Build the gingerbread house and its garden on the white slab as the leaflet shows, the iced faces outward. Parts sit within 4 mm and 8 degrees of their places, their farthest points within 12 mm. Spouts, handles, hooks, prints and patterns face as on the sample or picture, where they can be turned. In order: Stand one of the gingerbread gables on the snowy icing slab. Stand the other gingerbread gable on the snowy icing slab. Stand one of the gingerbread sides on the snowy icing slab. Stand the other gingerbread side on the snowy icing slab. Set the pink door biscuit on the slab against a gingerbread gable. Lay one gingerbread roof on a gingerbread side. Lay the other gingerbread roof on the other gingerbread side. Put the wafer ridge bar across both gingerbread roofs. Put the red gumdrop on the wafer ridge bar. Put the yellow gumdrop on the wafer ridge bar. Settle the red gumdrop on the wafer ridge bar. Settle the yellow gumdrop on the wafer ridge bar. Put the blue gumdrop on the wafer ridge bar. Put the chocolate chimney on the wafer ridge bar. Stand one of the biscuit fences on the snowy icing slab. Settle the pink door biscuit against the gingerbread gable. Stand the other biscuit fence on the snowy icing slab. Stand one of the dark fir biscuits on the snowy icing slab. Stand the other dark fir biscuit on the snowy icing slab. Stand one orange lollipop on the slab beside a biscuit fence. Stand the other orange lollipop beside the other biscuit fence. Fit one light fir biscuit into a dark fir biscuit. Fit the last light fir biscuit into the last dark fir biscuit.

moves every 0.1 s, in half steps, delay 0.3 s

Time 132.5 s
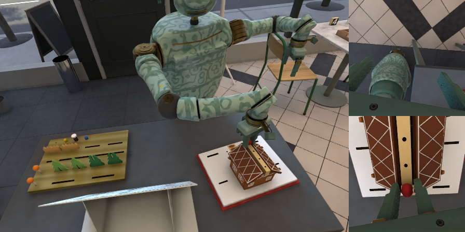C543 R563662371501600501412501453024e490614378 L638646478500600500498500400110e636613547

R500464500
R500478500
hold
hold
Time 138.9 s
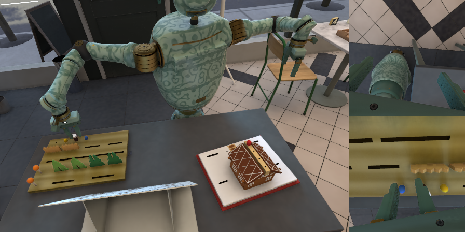C543 R369676404501600500405501468028e387600471 L638646478500600500498500400110e636613547

R443532518
R474536507
R492522498
hold
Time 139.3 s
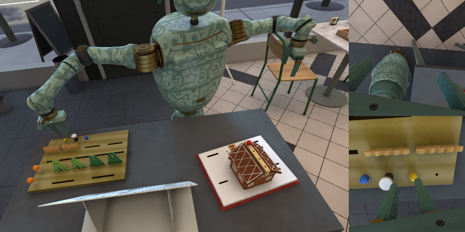C543 R350682411501600500404501470028e386606470 L638646478500600500498500400110e636613547

R501498498500500500500
hold
R500500500
R500502500
R500514500
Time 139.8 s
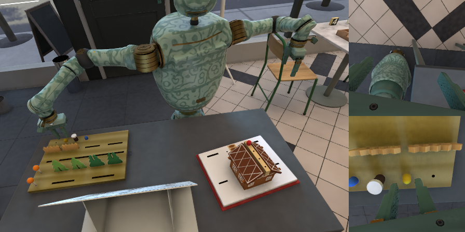C543 R348686411500600500405500470028e386609469 L638646478500600500498500400110e636613547

R500526500
R500532500
R500532500
R501520498
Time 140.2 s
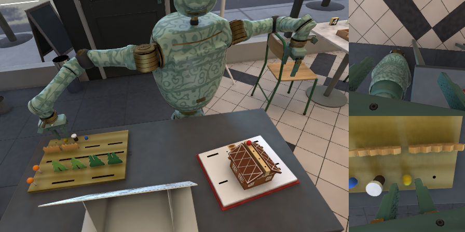C543 R348688411500600500405500470028e386610469 L638646478500600500498500400110e636613547

R500506500
hold
R500500500498500499485
hold
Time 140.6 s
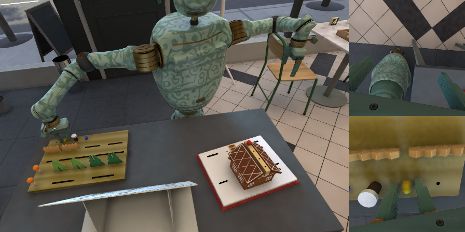C543 R348693411500600500405500470028e386613467 L638646478500600500498500400110e636613547

R500498500500500500500
hold
hold
hold
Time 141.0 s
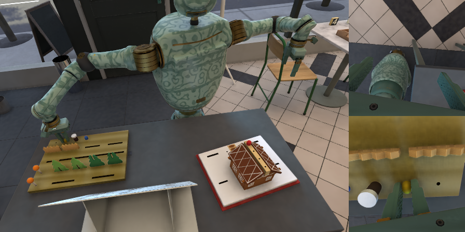C543 R348693411501600500405501470015e386614467 L638646478500600500498500400110e636613547

R500484500
R500466500
R499450502e501480512
R504440500
R529436492
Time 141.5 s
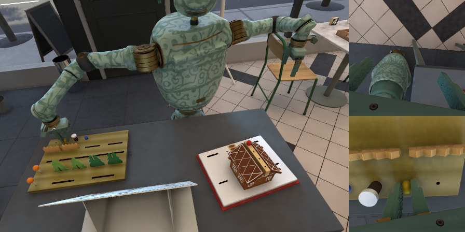C543 R348692411501600500405501470015e386613468 L638646478500600500498500400110e636613547

R557440480500498500500
R583456470
R598472467500498500500e504472506
R605482466e501478498
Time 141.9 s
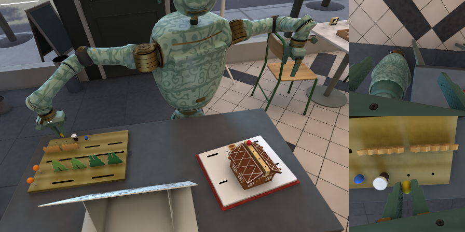C543 R350680410500600500405500470015e386606470 L638646478500600500498500400110e636613547

R606484464501496498500e498478490
R608486465
R608488465499498497500
R608488465499498497500e494484463
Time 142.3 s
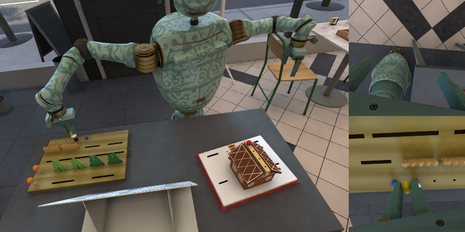C543 R370672404499600500405499469015e387599472 L638646478500600500498500400110e636613547

R608488465501496498500e492490453
R608488465e493492444
R609490466498498499500e494494436
R609490468498498499500e496498428
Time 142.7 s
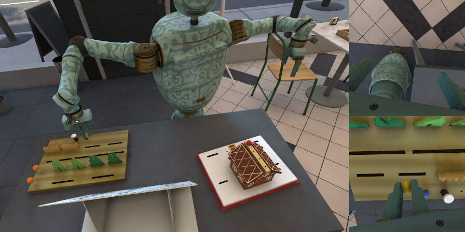C543 R393670397500600500406500467015e386594466 L638646478500600500498500400110e636613547

R608490470501496498500e499504419
R608490470501496498500e503510411
R608490470e508518405
R609490472498498499500e514526402
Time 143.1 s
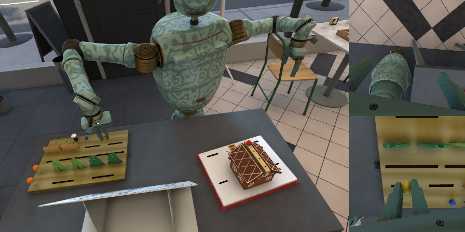C543 R416667390499600500406499465015e385592452 L638646478500600500498500400110e636613547

R609490475
R609490475501498498500
R608490474501496498500
R609486475
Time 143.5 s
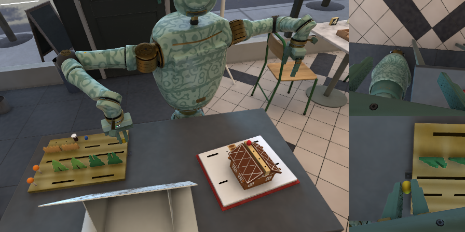C543 R436665384499600500407500463015e387596431 L638646478500600500498500400110e636613547

R608486479
R609484480498498499500
R609484480
R609484480500498500500
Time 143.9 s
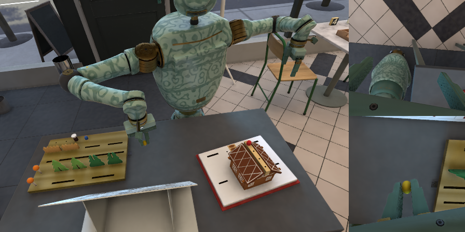C543 R460663379500600501408500461015e397605408 L638646478500600500498500400110e636613547

R608484481501496498500
R609482484
R609482484498498499500
R608482483498496499500
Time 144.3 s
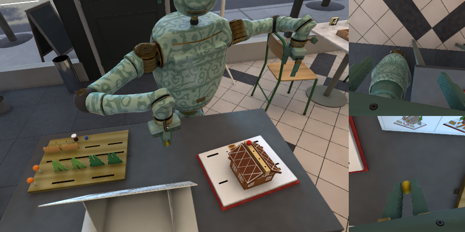C543 R483660374499600500408499460015e416613388 L638646478500600500498500400110e636613547

R609482484
R608482486499498497500
R608484486
R608482486498496499500
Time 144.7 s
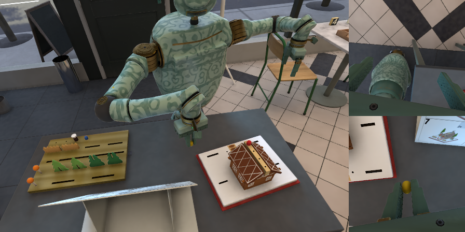C543 R510656370499600500410499457015e439613376 L638646478500600500498500400110e636613547

R608482486
R608482486499498497500
R608484486499498497500
R604488486499496497500e610498527
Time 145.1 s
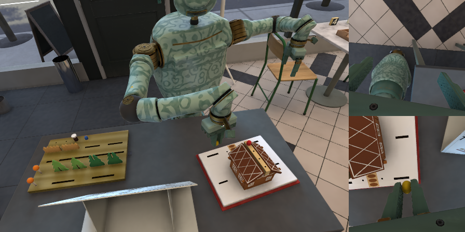C543 R533652367499600500410499456015e463610373 L638646478500600500498500400110e636613547

R593498489
R560518493
R528530494
R507524495
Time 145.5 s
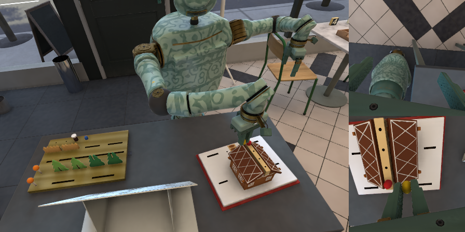C543 R554649364499600500411499454015e487607376 L638646478500600500498500400110e636613547

hold
hold
hold
R496508500
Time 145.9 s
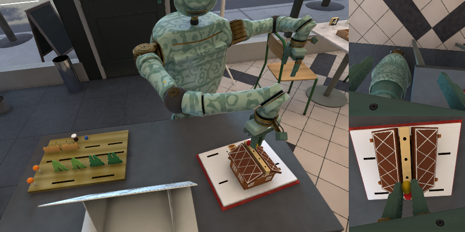C543 R565653363500600500412500453015e496610380 L638646478500600500498500400110e636613547

R497516501
R497520501
R500518500
R500516500
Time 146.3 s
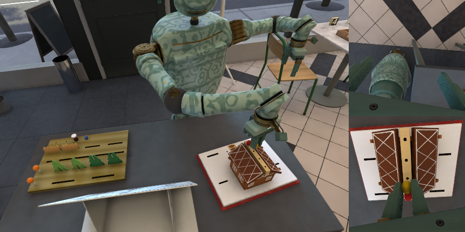C543 R565654363500600500412500453015e496610380 L638646478500600500498500400110e636613547

R499516502
R499516502
R499518502
R500516500502500501500
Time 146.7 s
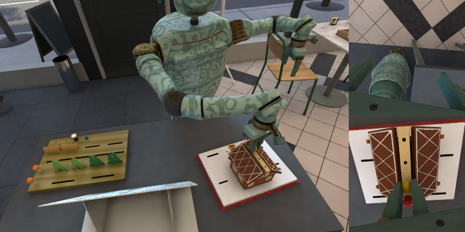C543 R565658363500600500412500453015e495613380 L638646478500600500498500400110e636613547

hold
hold
hold
R498510499
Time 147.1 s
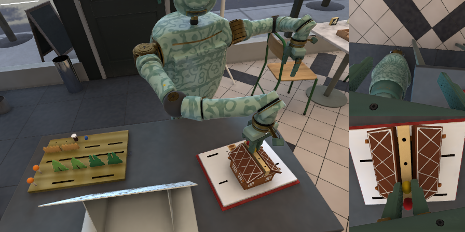C543 R565660363500600500412500453015e495614380 L638646478500600500498500400110e636613547

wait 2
R499512502
R499514502
hold
R498510499
hold
